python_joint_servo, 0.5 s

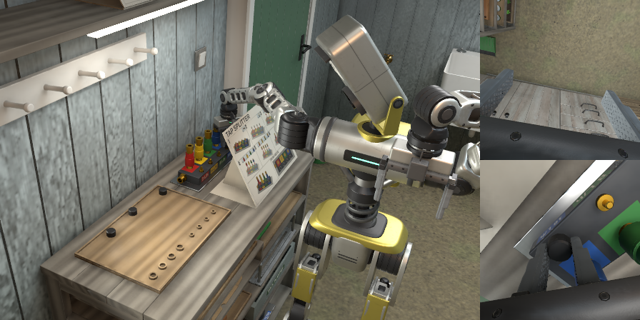R joints 93 146 -133 33 125 -66 2, -337 -627 889, 0 0 -100, 84 -54 0, 27. L joints 152 27 -120 88 -38 98 -131, 380 135 1311, 0 0 -100, 0 100 0, 110. Torso joints 476. Base. Camera 1250 156 1857, -78 -36 -51, -44 89 6
right.servo_j([1.629, 2.550, -2.326, 0.570, 2.188, -1.159, 0.042])
right.gripper.move(0.027)
left.servo_j([2.654, 0.473, -2.103, 1.539, -0.661, 1.704, -2.279])
left.gripper.move(0.110)
torso.move(0.476)
base.move(0.000, 0.000, 0.000)

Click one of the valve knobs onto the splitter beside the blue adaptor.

right.servo_j([1.643, 2.543, -2.329, 0.546, 2.184, -1.165, 0.034])
right.gripper.move(0.042)
left.servo_j([2.654, 0.473, -2.103, 1.543, -0.662, 1.701, -2.277])
torso.move(0.477)
